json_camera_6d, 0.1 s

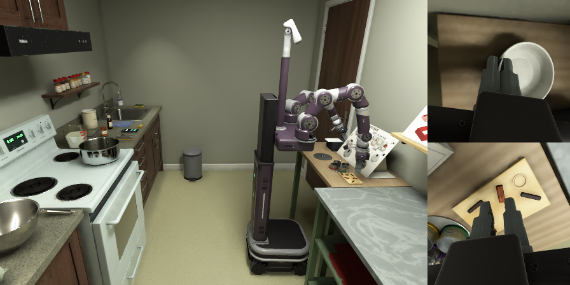R 889 169 1639, 0 94 35, -41 32 -85, 16. L 1115 -16 2232, 48 88 4, -16 13 -98, 5. Base. Camera 808, 0 -94 -35
{"right": {"position": [0.889, 0.169, 1.639], "rotation": [0.912, 0.140, -0.386, -0.411, 0.321, -0.853], "gripper": 0.016}, "left": {"position": [1.115, -0.016, 2.232], "rotation": [0.865, -0.459, -0.201, -0.160, 0.127, -0.979], "gripper": 0.005}, "base": [0.000, 0.000, 0.000]}

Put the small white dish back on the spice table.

{"right": {"position": [0.889, 0.169, 1.639], "rotation": [0.912, 0.139, -0.387, -0.411, 0.323, -0.853], "gripper": 0.016}, "left": {"position": [1.115, -0.016, 2.232], "rotation": [0.865, -0.459, -0.202, -0.161, 0.126, -0.979], "gripper": 0.019}, "base": [0.000, 0.000, 0.000]}
